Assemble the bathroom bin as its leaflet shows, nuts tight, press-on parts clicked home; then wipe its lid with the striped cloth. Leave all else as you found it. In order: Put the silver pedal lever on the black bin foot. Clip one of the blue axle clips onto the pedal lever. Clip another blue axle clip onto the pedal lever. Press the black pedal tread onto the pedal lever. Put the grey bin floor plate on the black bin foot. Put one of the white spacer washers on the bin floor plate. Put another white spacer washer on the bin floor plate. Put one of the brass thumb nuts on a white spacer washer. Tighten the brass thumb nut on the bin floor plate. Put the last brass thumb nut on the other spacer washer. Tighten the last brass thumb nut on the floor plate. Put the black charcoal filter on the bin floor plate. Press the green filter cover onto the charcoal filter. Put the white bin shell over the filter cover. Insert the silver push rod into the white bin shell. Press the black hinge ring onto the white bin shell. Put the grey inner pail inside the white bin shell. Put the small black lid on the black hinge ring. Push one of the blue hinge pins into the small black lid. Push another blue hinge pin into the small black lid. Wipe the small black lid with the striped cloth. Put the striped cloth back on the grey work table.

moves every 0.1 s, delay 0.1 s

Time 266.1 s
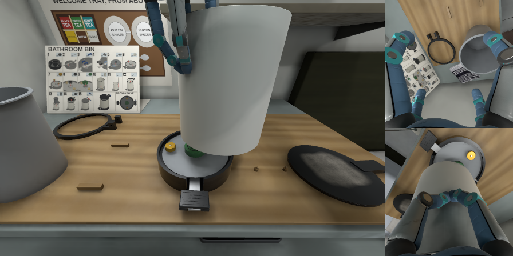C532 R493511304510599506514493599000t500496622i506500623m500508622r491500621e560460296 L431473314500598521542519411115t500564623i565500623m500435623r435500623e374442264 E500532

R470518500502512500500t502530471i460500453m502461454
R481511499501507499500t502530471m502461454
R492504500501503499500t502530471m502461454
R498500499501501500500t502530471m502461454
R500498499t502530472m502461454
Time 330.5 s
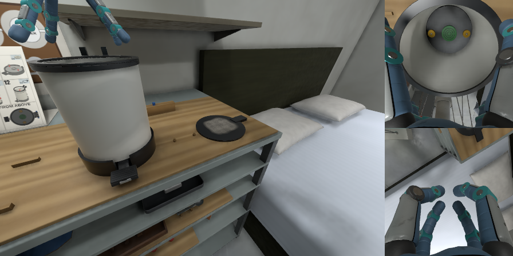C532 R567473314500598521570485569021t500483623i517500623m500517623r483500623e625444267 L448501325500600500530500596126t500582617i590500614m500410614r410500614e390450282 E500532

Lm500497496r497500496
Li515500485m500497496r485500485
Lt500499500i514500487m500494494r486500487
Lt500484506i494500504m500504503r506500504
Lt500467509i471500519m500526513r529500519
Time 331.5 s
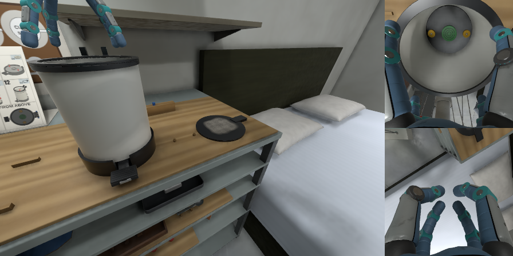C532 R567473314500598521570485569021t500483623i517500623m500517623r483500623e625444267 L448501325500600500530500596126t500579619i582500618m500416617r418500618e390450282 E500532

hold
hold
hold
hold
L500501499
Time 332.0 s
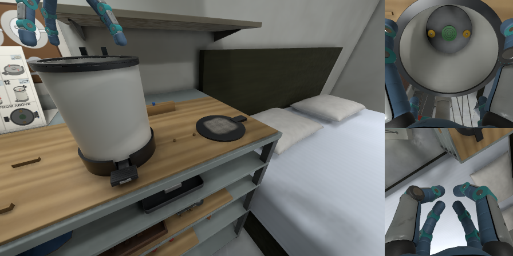C532 R567473314500598521570485569021t500483623i517500623m500517623r483500623e625444267 L448501325500600500530500596126t500583617i582500617m500417617r418500617e390450282 E500532

L500505499
L500509500501500501500
L500512500t500502499i502500499m500499499r498500499
L501513499
L500512499
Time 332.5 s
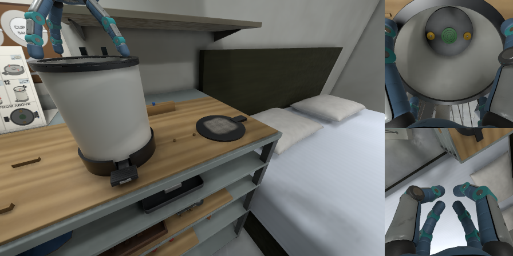C532 R567473314500598521570485569021t500483623i517500623m500517623r483500623e625444267 L448507325499600500530500596126t500584616i583500617m500417616r416500616e390453283 E500532

L500510499m500499500
L500511499
L500513499
L499513499t500499501m500501501
Li499500501r501500501
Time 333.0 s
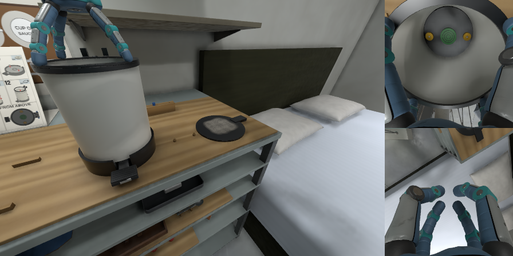C532 R567473314500598521570485569021t500483623i517500623m500517623r483500623e625444268 L449508326500600500530500596126t500585616i585500615m500414615r415500615e390454284 E500532

L499513499m500502502
Li498500501
Lm500503502
Lt500502498i502500498m500499499r498500498
L499509498t500503498r497500498
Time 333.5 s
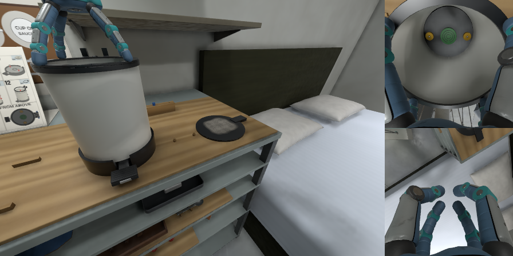C532 R567473314500598521571485569021t500483623i517500623m500517623r483500623e625444268 L449508326500600500530500596126t500585615i585500615m500414615r415500615e390454284 E500532

L499504498t500503498i503500498m500499499e499498499
L499494499t500503498m500498498r497500498e500493498
L498483497t500496503i498500502m500504503r503500502
L493476493502498500500t500487509i488500508m500511508r512500508
L486477487501496500500t500487508
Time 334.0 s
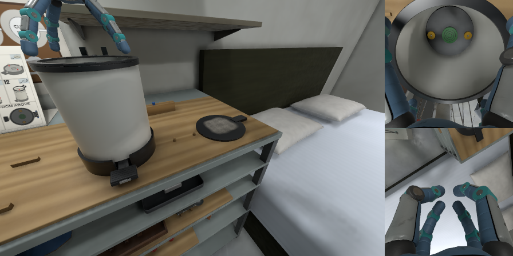C532 R567473314500598521571485569021t500483623i517500623m500517623r483500623e624444267 L447502324499600501528500596126t500583617i584500616m500417617r416500616e389450281 E500532

L474487479500493500500t500487506i488500507m500513506r511500507
L465495473500491500500t500490502i488500504m500515503r512500504
L460499469500489500500i489500502m500507501r512500502
L459501468500489500500i493500501m500505500r506500501
L458502468500489500500t500498500i496500500m500502500r503500500
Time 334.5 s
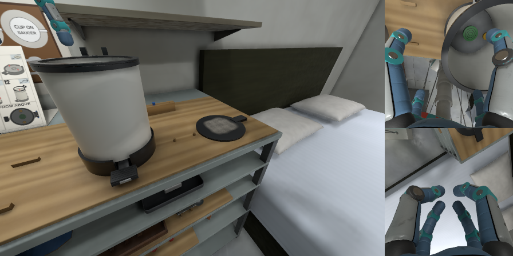C532 R567473314500598521570485569021t500483623i517500623m500517623r483500623e625444267 L429500310499600501512499599121t500568623i566500623m500433623r434500623e372447266 E500532

L458504468500489500500t500497500
L458506470499490500500t500490504i476500502m500524502r525500502
L457508471499491500500t500502500i500500499m500501500r501500500
L456509472500491500500t500501499i505500499
L457509472500491501500t500503498r489500498
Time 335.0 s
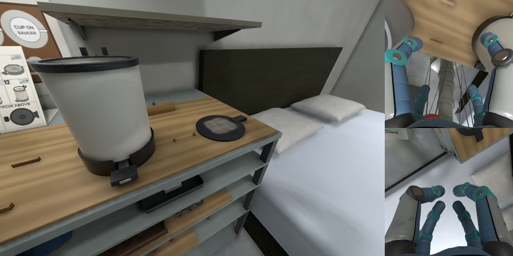C532 R567473314500598521570485569021t500483623i517500623m500517623r483500623e625444267 L406504294500600501493499600110t500565624i560500624m500441624r440500625e358448239 E500532

L457509472500489501500m500495499
L457510471499487500500
L458511471499486500500
L458511472500485500500
L459510473500485500500
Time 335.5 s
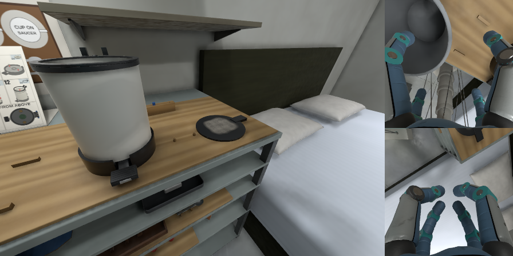C532 R567473314500598521570485569021t500483623i517500623m500517623r483500623e625444268 L383510279500600500469500595115t500565623i564500623m500436623r436500623e356446212 E500532

L463508475500486500500e505498464
L473506481500489500500
L484504489500494500500
L492502494499497500500
hold
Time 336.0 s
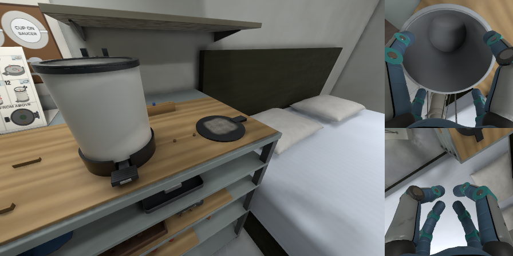C532 R567473314500598521570485569021t500483623i517500623m500517623r483500623e625444268 L370514270500600500453500588115t500565623i564500623m500436623r435500623e358445200 E500532

hold
hold
L501502499
L502506499
L502511499
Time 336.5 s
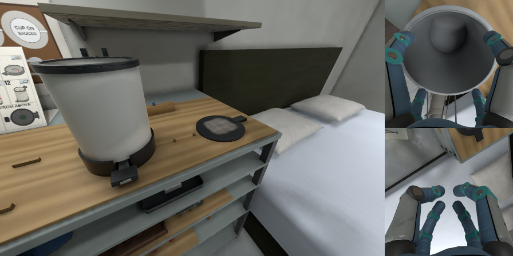C532 R567473314500598521570485569021t500483623i517500623m500517623r483500623e625444267 L371515270500600500453500588115t500565623i564500623m500436623r435500623e358445201 E500532

L502515499501500501500
L501515498
L501513499500500500500
L500509500
L500506500t500504500i504500500m500496500r496500500
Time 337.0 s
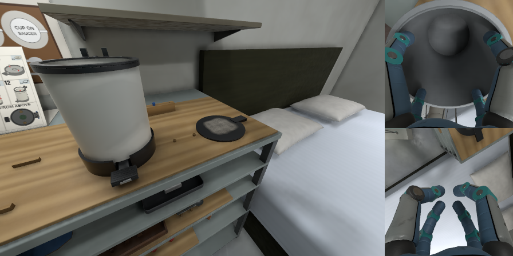C532 R567473314500598521570485569021t500483623i517500623m500517623r483500623e625444267 L371523270499600500453500588115t500565623i564500623m500436623r436500623e358445203 E500532

Lt500508500i508500500m500491500r490500499
Lt500508500i509500500r488500499
Lt500509498i510500498m500491498r487500497
Lt500511496i512500496m500489496r486500495
Lt500512495i513500495m500488495r485500493
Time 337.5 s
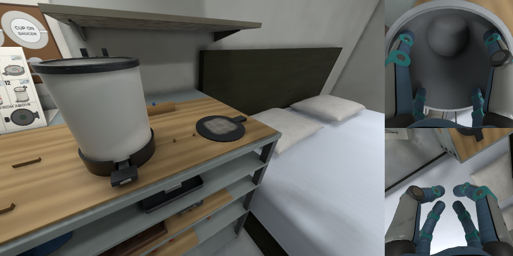C532 R567473314500598521570485569021t500483623i517500623m500517623r483500623e625444268 L371523270499600500453499588117t500566625i565500626m500435626r435500627e358445203 E500532

Lt500513495i514500494m500487495r483500492
Lt500515494i516500493m500485494r482500491
Lt500516494i517500493m500484494r480500491
Lt500517493i518500492m500482493r479500490
Li520500491m500481492r477500490
Lt500517492i521500490m500480490r476500488
L500496499t500518491i522500488m500479488r475500487
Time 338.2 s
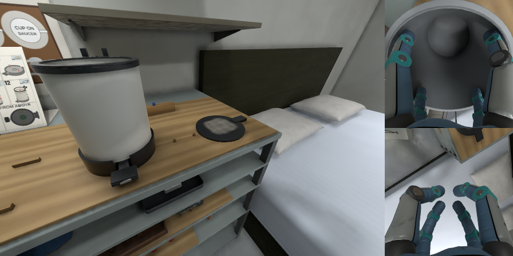C532 R567473314500598521570485569021t500483623i517500623m500517623r483500623e625444268 L371523270499600500453499588117t500566626i565500627m500435627r435500626e358445203 E500532

L500491500t500519491i524500487m500477487r474500486
L503480502500501500500i525500487m500476486r472500485
L508470505500502500500i526500486m500474484r471500484
L516463510500503500500i527500486m500473483r470500484
L522460516500504500500i529500484m500472481r468500482
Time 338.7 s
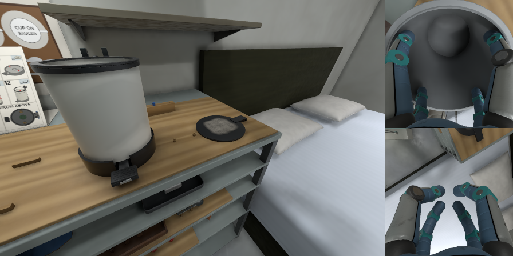C532 R567473314500598521570485569021t500483623i517500623m500517623r483500623e625444268 L375512272499600500455500589117t500566625i565500625m500435628r435500626e358445203 E500532

L526459519501506500500m500473481r467500481
L528459520501506500500i531500483m500476483r466500480
L529459519500506500500i532500482m500478484r465500479
L529459520500506500500i533500480m500477486r464500477
L529459521500506500500i534500479m500475488r463500476
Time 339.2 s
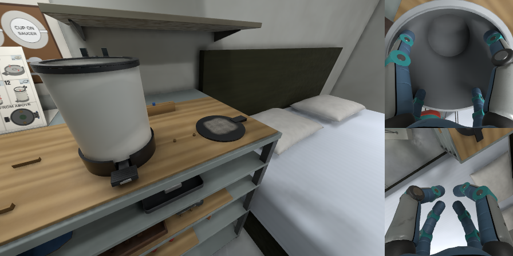C532 R567473314500598521570485569021t500483623i517500623m500517623r483500623e625444268 L389490283499600500466499594117t500566625i565500627m500435622r435500626e356445220 E500532

L528459520500506500500i535500477m500474488r462500475
L528459520500506500500i537500476m500472488r461500474e510492542
L529459520501506499500i538500474m500471487r460500472
L530460520501506499500m500470486r459500471
L530463521500507500500i537500475m500469485
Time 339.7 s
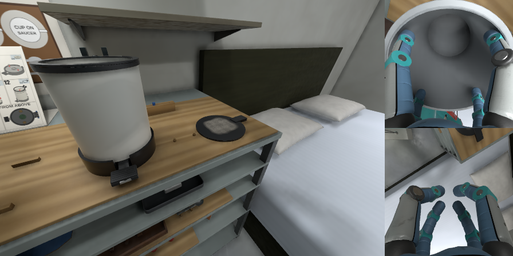C532 R567473314500598521571485569021t500483623i517500623m500517623r483500623e625444267 L405468295500600501477499597117t500566625i565500626m500435623r435500627e362440243 E500532

L533470524500509500500m500468484e526484540
L537478526500512500500m500467483r459500471e529478533
L541486528501514500500i538500476m500466482e532478530
L543492528501515500500i539500475r460500472e534481529
L543497528501516501500t500519492i539500474m500466479e536487530
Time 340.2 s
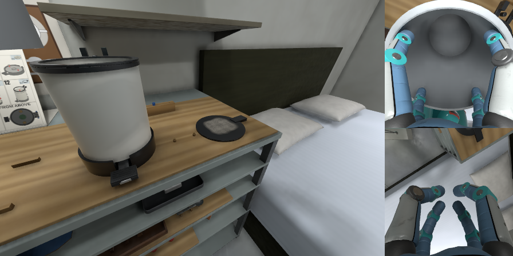C532 R567473314500598521571485569021t500483623i517500623m500517623r483500623e625444267 L425458310499600501499499600118t500566625i566500626m500434626r435500626e379430262 E500532

L544499528501517500500i540500473m500465478e537493531
L543501526500517500500i540500472m500464476r461500473e538493527
L540501523500515500500m500463475e537492521
L529499517501511500500m500462474e528495515
L518498510501507500500t500518492m500461473
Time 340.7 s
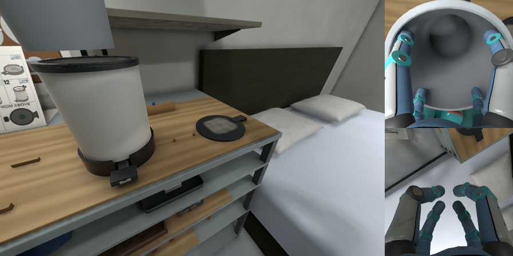C532 R567473314500598521571485569021t500483623i517500623m500517623r483500623e624444267 L446459324499600501527499596118t500566625i566500626m500434626r435500627e398426275 E500532

L508499504i539500472m500460472r462500473
L502499500500501500500m500459471r462500474
Li539500473m500459470r463500474
Lm500459471r463500475
Li538500474r464500476
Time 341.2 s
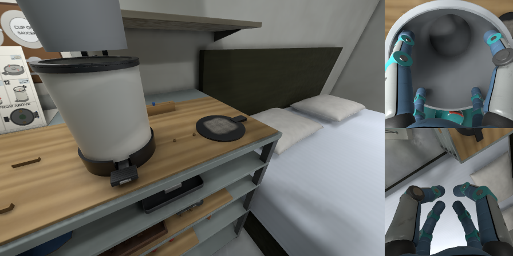C532 R567473314500598521570485569021t500483623i517500623m500517623r483500623e625444267 L449459326499600501530499595118t500566624i566500627m500434626r435500627e400427276 E500532

L500499499t500517493r465500476
L500501499500500501500i537500474r466500476
L499506499t500517494i537500475r466500477
L499513499499500502500t500516494i536500475r467500478
L500522499i536500476r468500479
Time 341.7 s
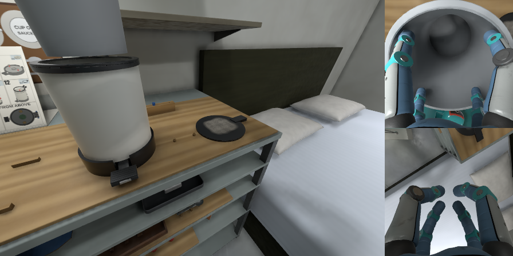C532 R567473314500598521570485569021t500483623i517500623m500517623r483500623e625444267 L448463326497600501530500595118t500566625i565500627m500434626r435500627e399428277 E500532

L501531499t500515494i535500476r469500479
L500537499i534500477r471500480
L499540499i534500477r472500480
L500542499i533500478r473500482
L500542499i532500479m500461472r475500482
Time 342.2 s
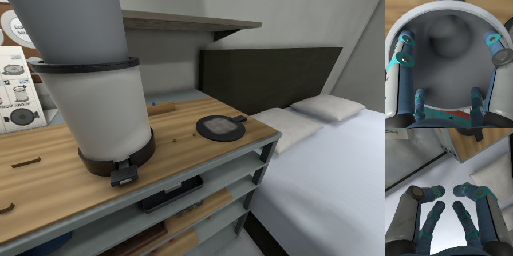C532 R567473314500598521570485569021t500483623i517500623m500517623r483500623e625444267 L448484326497600500530501595118t500565625i566500627m500433626r435500627e395436279 E500532

L500540499t500515494i530500479r476500483e495514504
L500538499i529500480r475500485
L500532499t500516495i528500481m500463473r472500486
L500526498t500516495i527500482r471500487
L501519498i525500482r470500486
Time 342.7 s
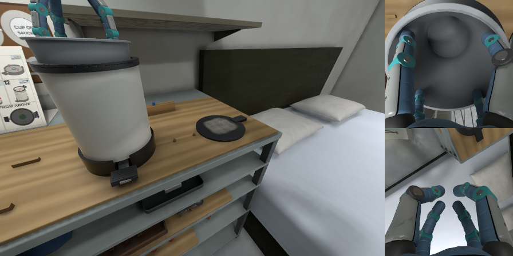C532 R567473314500598521570485569021t500483623i517500623m500517623r483500623e625444267 L448504326497600500530501595118t500562626i565500627m500430625r435500622e393444282 E500532

L501513499i524500483m500466475r469500486
L500507499t500518494i525500485r468500485
L500503498i527500487m500468476r468500484
Lt500519493i528500487m500468477r467500481
Li530500487m500469478r466500480
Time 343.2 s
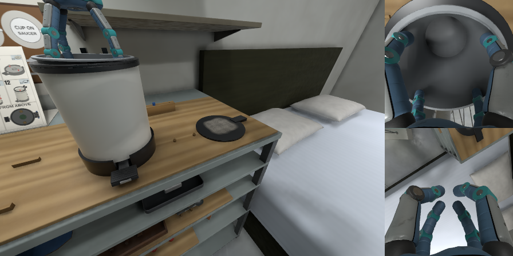C532 R567473314500598521570485569021t500483623i517500623m500517623r483500623e625444267 L449508326498600501530499595118t500561626i565500622m500429625r434500625e392446282 E500532

Lt500520492i531500486m500470478r464500478
Li532500485m500471479r464500477
Lt500521493i533500483m500472480r463500476
Lt500521493i534500481m500473480r462500475
Li535500479m500474481r462500473
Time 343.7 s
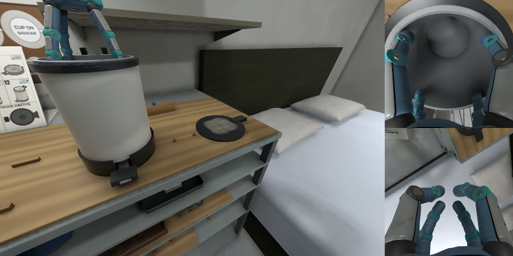C532 R567473314500598521570485569021t500483623i517500623m500517623r483500623e625444267 L449508326498600501530499595118t500561626i565500626m500430625r434500626e392446282 E500532

Lt500515495i525500487m500484488r472500483
Lt500504497i507500495m500498495r491500494
Lt500503498i503500497m500501498r496500496
Li500500498m500505500r498500496
L500499499500500501500i499500499m500506501r500500498
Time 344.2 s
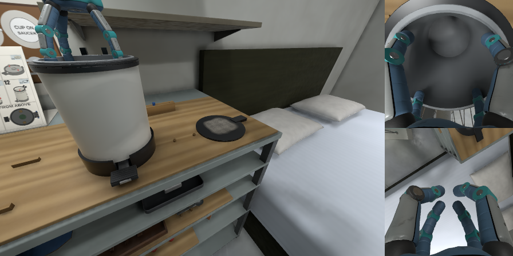C532 R567473314500598521570485569021t500483623i517500623m500517623r483500623e625444267 L448508326497600500530500595117t500562624i565500624m500431623r435500624e392446282 E500532

Li501500500m500503501
Lt500489501i482500502m500519503r517500503
Lt500474500i461500499m500539500r538500500
Lt500471498i456500495m500544496r543500497
Lt500513498i516500498m500485497r486500497
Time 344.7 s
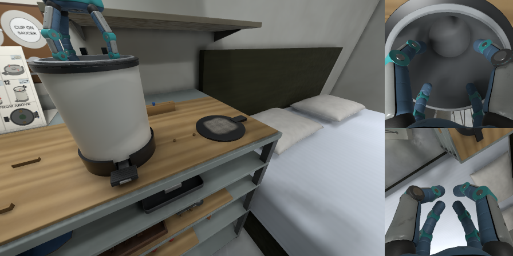C532 R567473314500598521570485569021t500483623i517500623m500517623r483500623e625444267 L449508326497600501530500595059t500540624i532500624m500467624r466500625e393446282 E500532

Lm500469499
Lt500522499m500469499
hold
hold
hold
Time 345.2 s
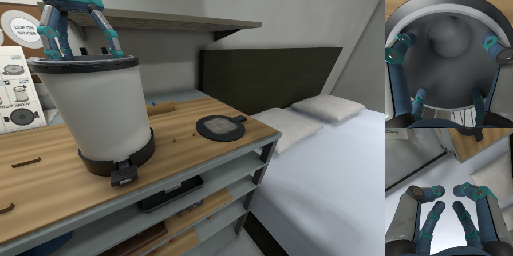C532 R567473314500598521570485569021t500483623i517500623m500517623r483500623e625444267 L449508326497600501530500595112t500563623i563500623m500437623r437500623e393446282 E500532

hold
hold
L500495499t500501499
L500490499
L500483499t500501500
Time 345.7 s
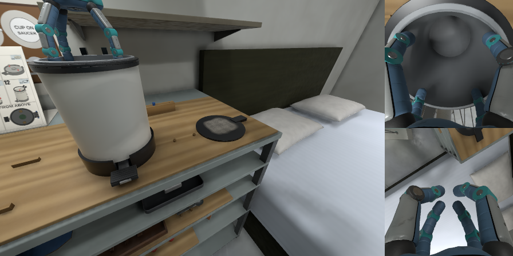C532 R567473314500598521570485569021t500483623i517500623m500517623r483500623e625444267 L449506326497600501530500595113t500563623i564500623m500437623r437500623e393445282 E500532

L500477499t500495500i496500500m500504500r505500500
L500471499t500487500i488500500m500512500r512500500
L500469499t500488500r512500500
L500475499t500492500i489500500m500511500r512500500
L500482499t500496500i489500500m500512500r512500500
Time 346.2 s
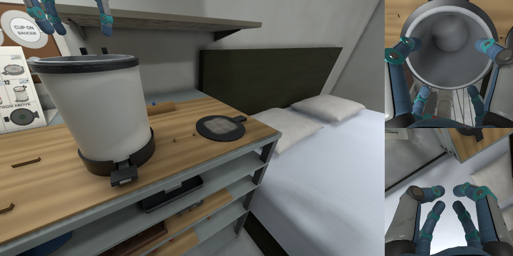C532 R567473314500598521570485569021t500483623i517500623m500517623r483500623e625444267 L449493326497600501530500595089t500551623i552500623m500448623r449500623e394440281 E500532

L499491499t500497500i488500500m500512500r512500500
L500496499t500495500i488500500m500512500r512500500
Lt500493500i488500500m500512500r512500500
Lt500492500i488500500m500512500r512500500
Lt500488500i488500500m500512500r512500500
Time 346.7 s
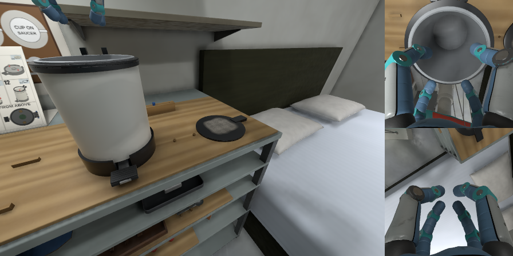C532 R567473314500598521570485569021t500483623i517500623m500517623r483500623e625444267 L449491326497600501530500595063t500543623i535500623m500466623r467500623e394439280 E500532

Lt500488500i487500500m500513500r512500500
Lt500488500i487500500m500513500r512500500 B500500495
Lt500488500i494500500m500506500r505500500 B499500485
Lt500488500i494500499m500506499r506500500 B497500470
R501498497 Lr503500499 B496499457
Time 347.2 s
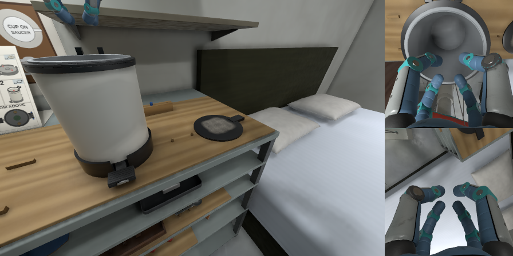C532 R567473314500598521570485569021t500483623i517500623m500517623r483500623e625444267 L449491326497600501530500595030t500524623i521500624m500480624r480500623e394439280 E500532

L501498498t500490495i479500491m500520491r520500491 B496498448
R501499499 L501499501t500496500i498500500m500501500r501500500 B495496439
Lt500491496i488500494m500512494r512500494 B494495429
R501499499 Lt500504503i508500504m500492504r492500504 B494493423
L501498498t500502502i507500503m500493503 B494491421
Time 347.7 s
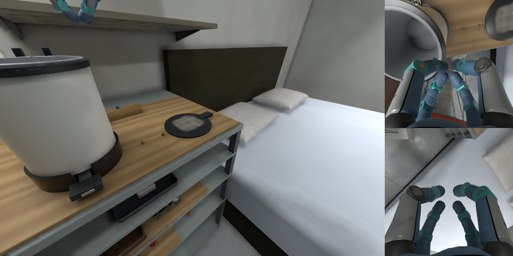C532 R567473314500598521571485569021t500483623i517500623m500517623r483500623e625444267 L449491326497600501530500595009t500514621i509500620m500491620r491500620e394439281 E500532

B494488420
B495486419
B495484423
B495481435
B496479443
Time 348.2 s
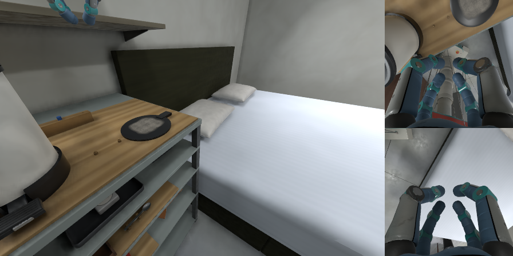C532 R567473314500598521570485569021t500483623i517500623m500517623r483500623e625444267 L449491326497600501530500595020t500517623i517500623m500483623r483500623e394439281 E500532

B497477456
B497475471
L498499500 B497474486
R498498499
R499498498 L499498497
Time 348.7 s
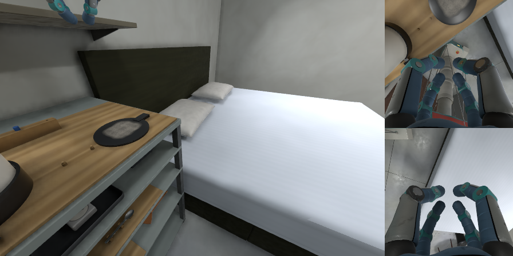C532 R567473314500598521570485569021t500483623i517500623m500517623r483500623e625444267 L449491326497600501530500595020t500517623i517500623m500483623r483500623e394439280 E500532

hold
hold
hold
hold
hold
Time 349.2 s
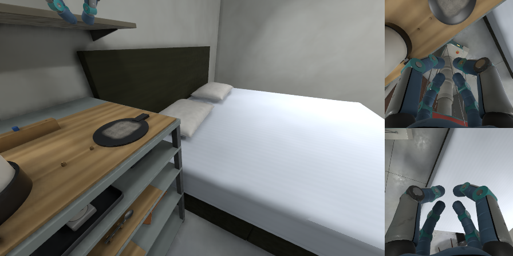C532 R567473314500598521570485569021t500483623i517500623m500517623r483500623e625444267 L449491326497600501530500595020t500517623i517500623m500483623r483500623e394439280 E500532

Rt500495500i505500500m500505500r495500500 L497501499500497500500 B500500500
Rt500487500i513500500m500513500r487500500 L493504500501494500500
Rt500483500i517500500m500517500r483500500 L486509503501490501500
R501498497i513500500m500513500r487500500 L481512501502485501500
L480513501502483501500
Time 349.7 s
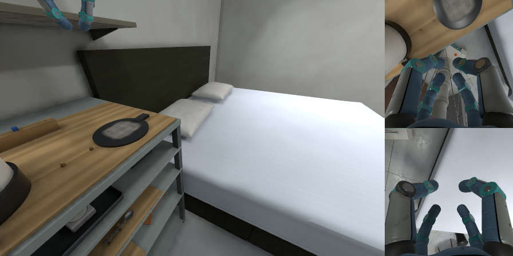C532 R567473314500598521570485569051t500467623i532500623m500532623r468500623e625444267 L443495327496600502516499599020t500517623i517500623m500483623r483500623e391440279 E500532

L478515504502482501500
L477517505502481501500
L477516504502481501500
L477515502502481500500
R499498498 L476515501502481500500
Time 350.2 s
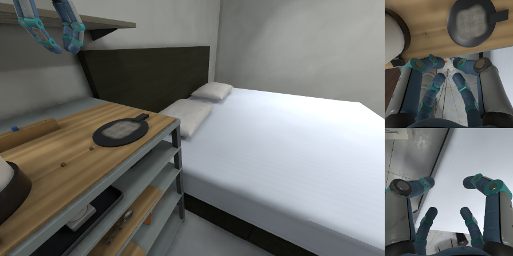C532 R567473314500598521570485569056t500465623i535500623m500534623r466500623e625444267 L431504329493600503480496598020t500517623i517500623m500483623r483500623e384444276 E500532

L476516502502482501500
L477516504502482501500
R500499499 L477516504503481501500
L477515503503481501500
L477515503503482500500
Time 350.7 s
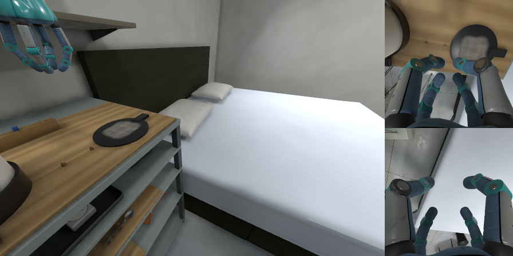C532 R567473314500598521570485569056t500465623i535500623m500535623r466500623e625444267 L418514331490599504448491585020t500517623i517500623m500483623r483500623e379448273 E500532

L477515503503482500500
L477516503503481500500e494504496
L477516503503481501500
L478515504503482501500
L478515503503482500500
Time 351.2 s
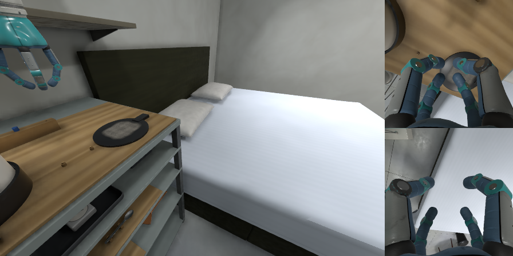C532 R567473314500598521570485569056t500465623i535500623m500535623r466500623e625444267 L405523333488599506422487561020t500517623i517500623m500483623r483500623e375451271 E500532

L477516503503482500500
L477516503503482500500
L477516503504481500500
L477515503504481500500
L477515503504482500500
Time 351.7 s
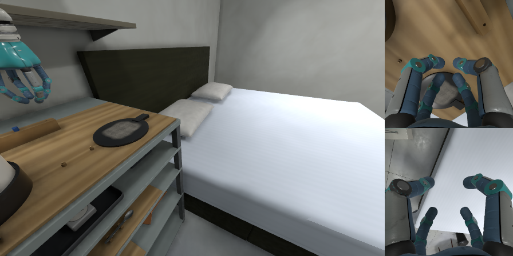C532 R567473314500598521570485569056t500465623i535500623m500535623r466500623e625444267 L393532335485599507406484529020t500517623i517500623m500483623r483500623e372456269 E500532

L477516503504482500500
L477516503504482500500
L477516503504482500500
L478515504504482500500
L478515503504482500500
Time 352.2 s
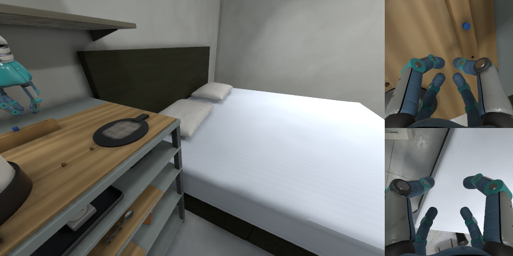C532 R567473314500598521570485569056t500465623i535500623m500535623r466500623e625444267 L380542337482598509402483494020t500517623i517500623m500483623r483500623e371461268 E500532

L478515503504482499500
L480514503504484499500
L486510502503488500500
L491505501502492500500
L496501500
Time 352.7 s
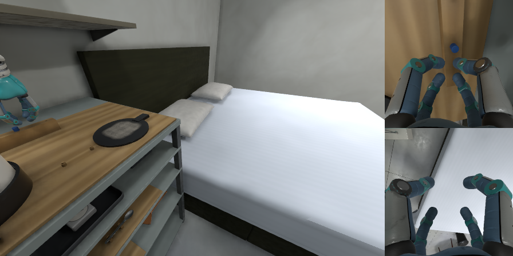C532 R567473314500598521570485569056t500465623i535500623m500535623r466500623e625444267 L371549339481598509406485468020t500517623i517500623m500483623r483500623e371465269 E500532

hold
hold
hold
hold
hold
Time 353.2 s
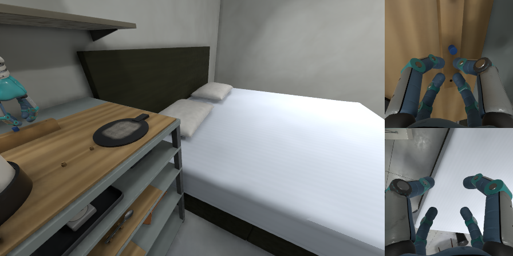C532 R567473314500598521570485569056t500465623i535500623m500535623r466500623e625444267 L371549339481598510407485468020t500517623i517500623m500483623r483500623e371465269 E500532

hold
L496500496
L492503493e497498496
L489507491
L489509491
